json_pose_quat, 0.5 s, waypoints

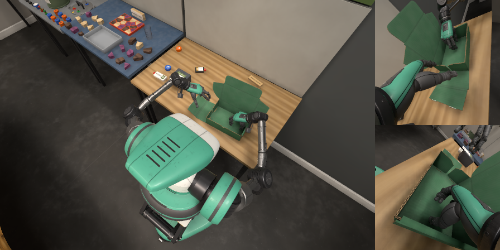R 548 -54 18, 0 0 -100, -1 100 0, 47, tips 16 15 125, 24 77 126, 6 78 125, -10 40 66, -21 39 60. L 506 223 136, 5 -7 -100, -61 79 -9, 61, tips 70 -43 114, 25 -116 120, 6 -123 121, -13 -68 113, -31 -73 103. Base. Camera -95 -187 1124, 37 31 -88, 59 -80 -4
{"right": {"position": [0.548, -0.054, 0.018], "rotation": [0.001, -0.004, 1.000, 0.000], "gripper": 0.047, "thumb": [0.016, 0.015, 0.125], "index": [0.024, 0.077, 0.126], "middle": [0.006, 0.078, 0.125], "ring": [-0.010, 0.040, 0.066], "little": [-0.021, 0.039, 0.060]}, "left": {"position": [0.506, 0.223, 0.136], "rotation": [0.015, -0.325, 0.945, -0.040], "gripper": 0.061, "thumb": [0.070, -0.043, 0.114], "index": [0.025, -0.116, 0.120], "middle": [0.006, -0.123, 0.121], "ring": [-0.013, -0.068, 0.113], "little": [-0.031, -0.073, 0.103]}, "base": [0.000, 0.000, 0.000]}

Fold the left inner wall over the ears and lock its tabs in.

{"right": {"position": [0.548, -0.055, -0.001], "rotation": [-0.004, -0.005, 1.000, 0.004], "gripper": 0.044, "thumb": [0.012, 0.020, 0.124], "index": [0.024, 0.080, 0.126], "middle": [0.007, 0.078, 0.125], "little": [-0.021, 0.039, 0.059]}, "left": {"position": [0.509, 0.225, 0.133], "rotation": [0.008, -0.331, 0.943, -0.042], "gripper": 0.096, "thumb": [0.015, 0.006, 0.124], "index": [0.024, -0.103, 0.125], "middle": [0.006, -0.103, 0.125], "ring": [-0.010, -0.040, 0.066], "little": [-0.021, -0.039, 0.060]}}
